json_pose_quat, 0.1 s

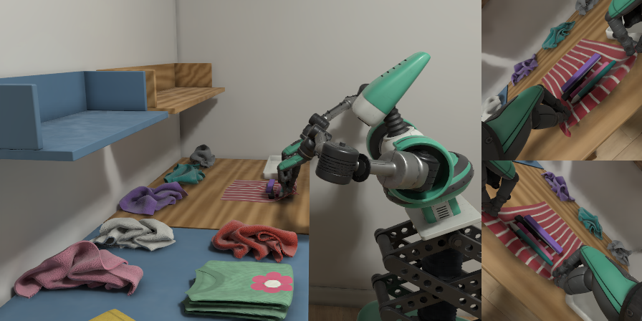R 501 -186 47, -1 0 -100, 98 20 -1, 0, tips 15 38 125, 25 47 125, 5 48 126, -10 43 56, -22 42 51. L 502 20 47, -1 0 -100, -98 20 1, 0, tips 16 -45 125, 25 -48 125, 6 -46 125, -10 -43 56, -22 -42 51. Base. Camera 437 1544 511, 15 -96 -23, -99 -15 0
{"right": {"position": [0.501, -0.186, 0.047], "rotation": [0.003, -0.633, -0.774, 0.002], "gripper": 0.000, "thumb": [0.015, 0.038, 0.125], "index": [0.025, 0.047, 0.125], "middle": [0.005, 0.048, 0.126], "ring": [-0.010, 0.043, 0.056], "little": [-0.022, 0.042, 0.051]}, "left": {"position": [0.502, 0.020, 0.047], "rotation": [0.004, 0.631, -0.776, -0.005], "gripper": 0.000, "thumb": [0.016, -0.045, 0.125], "index": [0.025, -0.048, 0.125], "middle": [0.006, -0.046, 0.125], "ring": [-0.010, -0.043, 0.056], "little": [-0.022, -0.042, 0.051]}, "base": [0.000, 0.000, 0.000]}

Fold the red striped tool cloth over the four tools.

{"right": {"position": [0.506, -0.188, 0.054], "rotation": [0.018, -0.633, -0.774, 0.019], "thumb": [0.018, 0.062, 0.115], "index": [0.020, 0.037, 0.120], "middle": [0.005, 0.038, 0.120], "ring": [-0.011, 0.042, 0.056], "little": [-0.021, 0.041, 0.052]}, "left": {"position": [0.508, 0.022, 0.053], "rotation": [0.019, 0.630, -0.776, -0.024], "thumb": [0.018, -0.068, 0.115], "index": [0.020, -0.037, 0.120], "middle": [0.004, -0.037, 0.119], "ring": [-0.010, -0.043, 0.055], "little": [-0.021, -0.041, 0.052]}}
